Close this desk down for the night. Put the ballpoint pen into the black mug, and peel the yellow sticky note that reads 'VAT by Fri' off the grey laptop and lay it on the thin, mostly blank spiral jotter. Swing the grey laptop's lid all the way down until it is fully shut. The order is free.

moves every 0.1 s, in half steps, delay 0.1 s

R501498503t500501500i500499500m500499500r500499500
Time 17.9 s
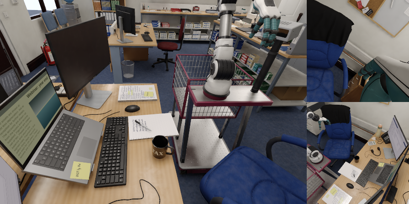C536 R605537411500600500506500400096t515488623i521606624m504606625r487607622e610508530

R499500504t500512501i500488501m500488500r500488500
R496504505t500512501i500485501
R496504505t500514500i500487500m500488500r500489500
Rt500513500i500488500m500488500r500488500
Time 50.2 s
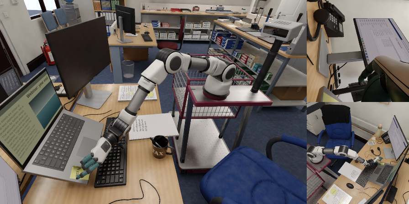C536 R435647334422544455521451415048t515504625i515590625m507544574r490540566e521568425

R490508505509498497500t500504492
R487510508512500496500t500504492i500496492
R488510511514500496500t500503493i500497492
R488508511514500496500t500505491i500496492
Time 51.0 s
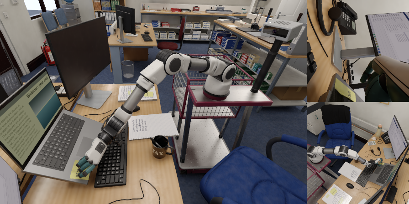C536 R430653337426557464519466408029t516516607i516576608m507544574r490540566e521569424

R496500505512500496500t500505499i500495500
R498498506512500496500t501505500i501495500
R499498508514500496500i501495500
R502500507511500497500i501495500
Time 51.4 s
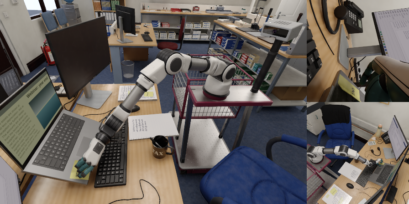C536 R430654338427561469518474405021t517521607i517571608m507544574r490540566e521568424

R500500506511502497500t500502500i500495500
R500498506512502496500t500503500i500495500
R502498507512500496500t500504500i500495500
R501498509511500497500t500504500i500495500
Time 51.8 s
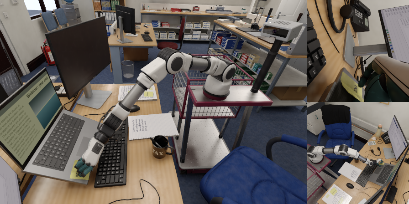C536 R429655339429566476517482403014t517525607i517565608m507544574r490540566e522567423

R500498506509500497500t501504500i501495500
R500496506506498496500t501504500i501495500
R501496509504496495500t500504500i500495500
R501496509503496497500t500504500i501495500
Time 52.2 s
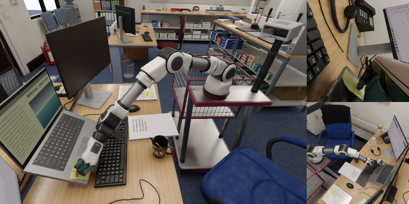C536 R429656340431569479517488402006t518530607i519559608m507544574r490540566e522567423

R501496509503496497500t500504500i501495500
R501496509502496494500t500504499i501495499
R501496509502496494500t500504499
R499496508503496497500t500504500i500498500
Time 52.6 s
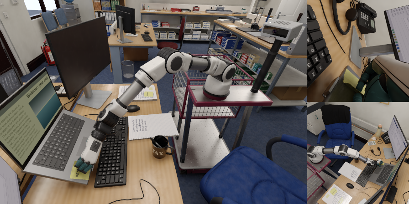C536 R429656342434572478520489403000t518535607i519552608m507544574r490540566e522567424

R502496507503496497500t500504500i499500500
R502496507t500504500
R501496504t500506499i500499499
Rt500501499
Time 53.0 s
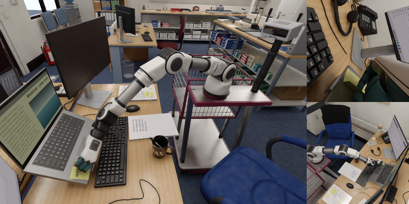C536 R429656343436574478522490403000t517538607i519554609m507544574r490540566e522567423

Rt500504497i501495497m500500499r500500499
Rt501507495i502491495m500500497r500500497
R506490500t501509494i502490494
R509486499m500500497r500500497
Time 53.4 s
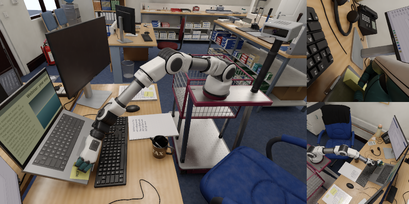C536 R429656342436574478522490403000t518540606i520553608m507544572r490541564e522567423

R511484497i501490494m500500497r500500497e501492503
R511484497t501507496m500500497r500500497e501492503
R512482496m500500497r500500497e505492497
R511482493m500500497r500501497e506494494
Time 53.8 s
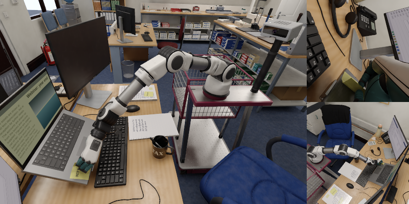C536 R431654340436574478522490403000t517541606i519553609m507544568r490541560e523565423

R511482491m500500497r500501497e506494494
R513480492500500500500m500500497e506492496
R515476494m500500497r500501498
R514472496
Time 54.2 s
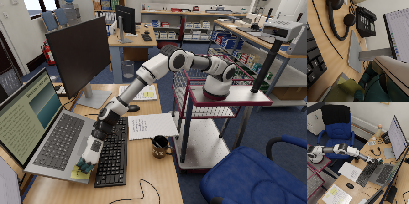C536 R432651339436574478522491403000t518541606i519552608m507544564r490542557e524564422

R517472499
R520466503
R522458509
R523458514
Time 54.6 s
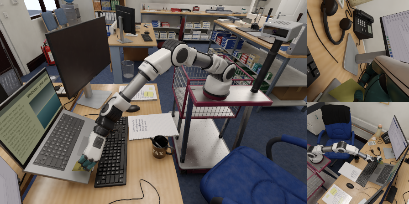C536 R437644339436574478522490403000t518541606i519552608m507544563r490542556e527555423

R515470511
hold
hold
hold
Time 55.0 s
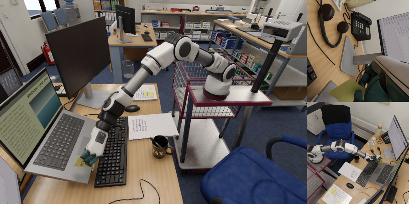C536 R438641340436574478522491403000t518541606i519552608m507544563r490542556e528551424

R526480536494508494500
R549464569485516487500
R558458585482520485500
R559470581484520486500
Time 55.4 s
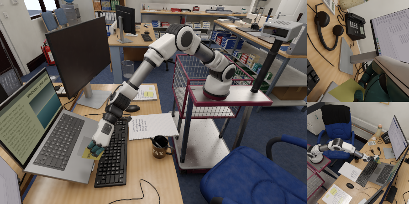C536 R445636349439576478514483402000t518541606i519552608m507544563r490542556e530543431

R560478587484520486500
R561486583484518484500
R561494588484518484500
R561500588484518486500
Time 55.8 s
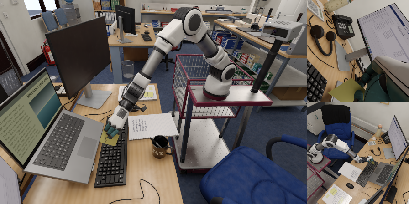C536 R459633370445580477495469405000t518541606i519552608m507544563r490542556e539526442

R560504587485518487500
R558506585485516487500
R560510585485516487500
R557516582485516487500
